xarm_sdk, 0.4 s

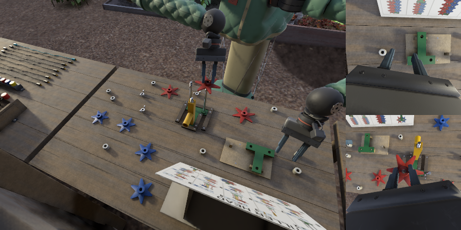R 708 230 207, 44 34 -83, 61 -79 0, 27. L 713 602 85, 47 7 -88, 15 -99 0, 47. Camera 1178 544 698, -40 -47 -79, -71 70 -6
right.set_servo_cartesian([708.3, 230.1, 207.1, -180.0, -34.1, 37.5])
right.set_gripper_position(205)
left.set_servo_cartesian([712.8, 601.8, 85.1, 179.8, -28.7, 8.8])
left.set_gripper_position(362)

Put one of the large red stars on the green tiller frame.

right.set_servo_cartesian([708.5, 230.1, 207.1, -180.0, -34.1, 37.5])
right.set_gripper_position(0)
left.set_servo_cartesian([698.5, 660.4, 52.6, 179.9, -33.5, 6.5])
